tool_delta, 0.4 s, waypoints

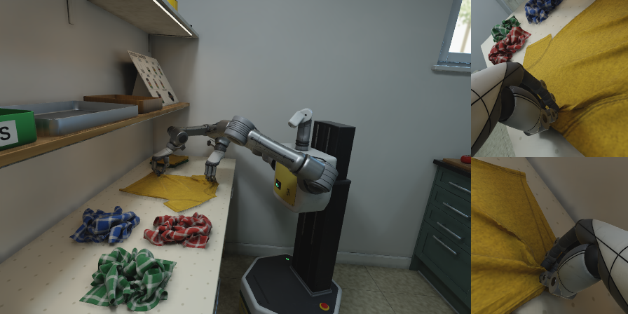R -384 497 1380, -1 100 0, -89 0 -46, 0, tips 18 44 132, 24 63 134, 6 56 135, -11 55 132. L -96 472 1285, 0 100 0, 35 0 94, 0, tips 19 -54 131, 25 -62 134, 5 -63 134, -11 -61 131. Base. Camera 1313, 2 26 97, 100 -7 0

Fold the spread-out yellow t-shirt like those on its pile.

R501500483501501499500t504531484i498483493m500487493r500500500 L502500495t503475485i497514493m500510496r500500500 B500500500
